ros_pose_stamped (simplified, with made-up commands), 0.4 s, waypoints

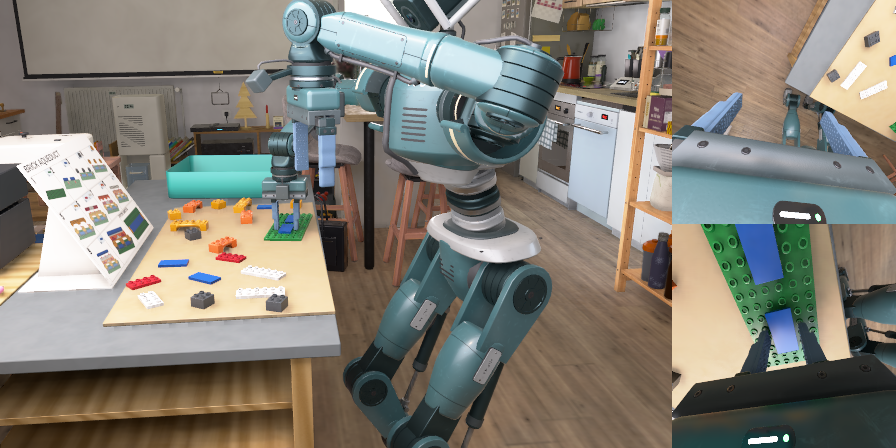R 284 -346 32, 0 0 -100, -91 42 0, 40. L 402 273 303, 1 -1 -100, 0 -100 1, 110. Base. Camera 671 1127 487, -32 -90 -29, -94 34 -2
right_pose: {position: {x: 0.2838, y: -0.3461, z: 0.0318}, orientation: {x: -0.537, y: 0.844, z: 0.000, w: 0.002}}
right_gripper: {position: 0.0398}
left_pose: {position: {x: 0.4016, y: 0.2726, z: 0.3031}, orientation: {x: 1.000, y: 0.000, z: 0.003, w: 0.004}}
left_gripper: {position: 0.1100}
base: {forward: 0.0000, left: 0.0000, turn_left: 0.000}

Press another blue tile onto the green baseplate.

right_pose: {position: {x: 0.2835, y: -0.3462, z: 0.0397}, orientation: {x: -0.537, y: 0.844, z: 0.001, w: 0.002}}
left_pose: {position: {x: 0.4014, y: 0.2723, z: 0.3032}, orientation: {x: 1.000, y: 0.000, z: 0.003, w: 0.004}}
base: {forward: -0.0001, left: 0.0000, turn_left: 0.000}
